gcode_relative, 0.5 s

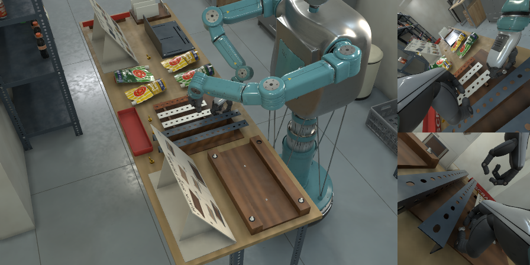R 409 -74 861, 8 0 -100, 100 2 8, 7, tips 17 31 106, 18 63 108, 6 43 74. L 539 -36 968, 0 11 -99, -1 99 11, 4, tips 17 -33 107, 18 -61 108, 6 -43 74. Base. Camera 997 1253 2178, -24 -67 -70, -93 37 -3

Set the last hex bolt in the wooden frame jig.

T1 G91 G1 X0.2 Y-0.2 Z-1.3 A0.0 B0.0 C0.0 S0.0
T1 M100 (thumb) 0.0 5.1 0.0
T1 M100 (index) 0.3 -5.2 -0.1
T2 G91 G1 X0.0 Y0.0 Z0.0 A0.0 B0.0 C0.0 S4.2
